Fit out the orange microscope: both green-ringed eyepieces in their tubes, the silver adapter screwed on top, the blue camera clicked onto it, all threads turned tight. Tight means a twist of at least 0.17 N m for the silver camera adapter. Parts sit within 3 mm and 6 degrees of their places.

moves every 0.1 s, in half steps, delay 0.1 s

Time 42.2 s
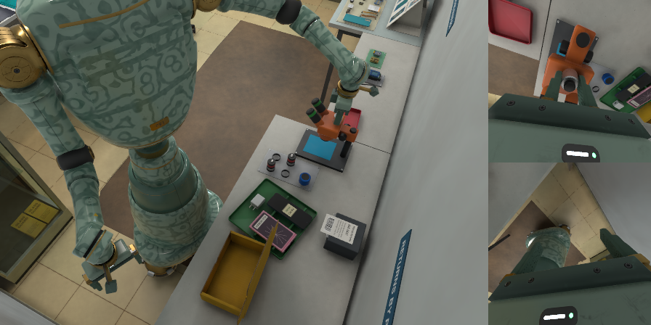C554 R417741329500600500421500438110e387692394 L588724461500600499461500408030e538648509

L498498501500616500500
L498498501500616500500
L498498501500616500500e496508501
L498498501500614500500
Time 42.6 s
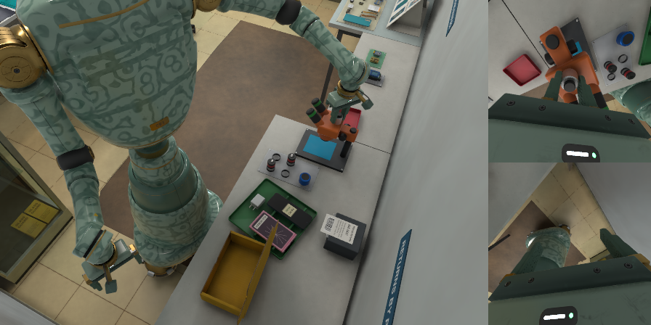C554 R417741329500600500421500438110e387692394 L588724461500600500405500468030e538648509

L498498501500614500500
L498498501500616500500
L498498501500616500500
L498498501500614500500
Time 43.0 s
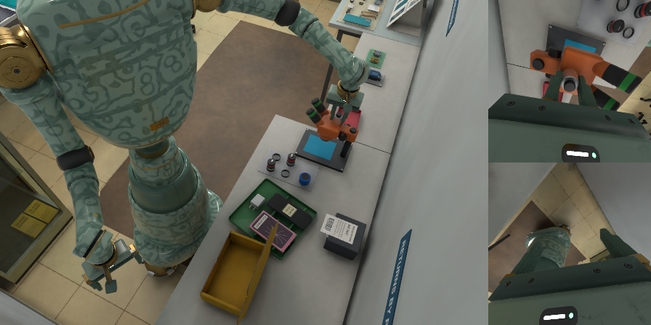C554 R417741329500600500421500438110e387692394 L588724461500600500412501548030e537649509

L498498501500616500500
L498498501500616500500
L498498501500614500500
L498498501500616500500
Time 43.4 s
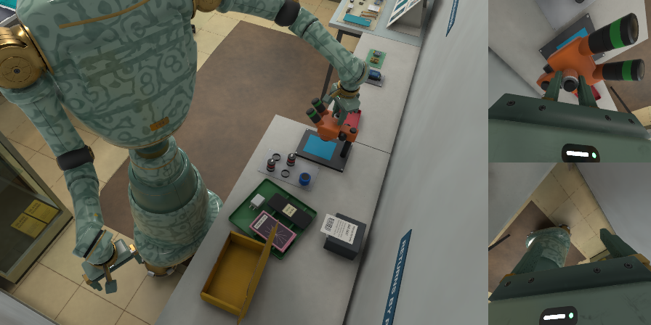C554 R417741329500600500421500438110e387692394 L588724461500600500476501597030e537649509

L498498501500614500500
L498498501500614500500
L498498501500616500500
L498498501500608500500
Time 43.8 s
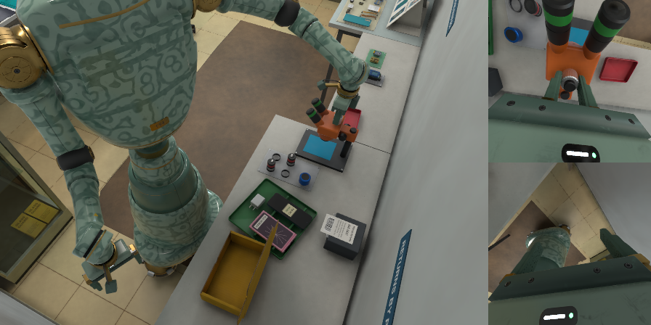C554 R417741329500600500421500438110e387692394 L588724461501600499556500583030e537650509

L498498501500568500500
L498498501500526500500
hold
hold
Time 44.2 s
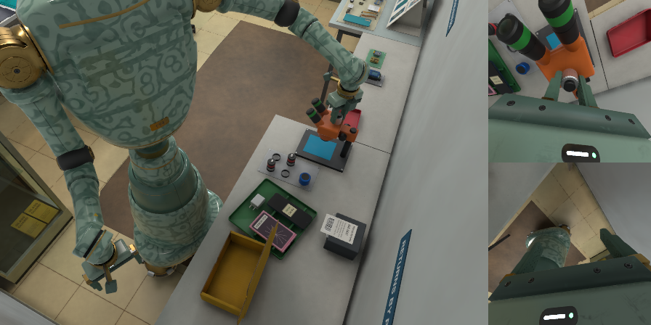C554 R417741329500600500421500438110e387692394 L588724461501600499589500545030e537650509

L500498500500500500511
hold
hold
hold
